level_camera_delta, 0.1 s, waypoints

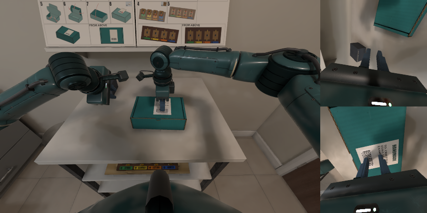R 10 341 389, 2 100 6, 1 -6 100, 29. L -183 264 373, 1 74 67, -1 68 -74, 19. Base. Head 0 42. Camera 434, 0 67 74, 100 0 0

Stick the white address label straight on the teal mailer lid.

R520454500497524510521 L500499500500500500531 B500500500 E499500
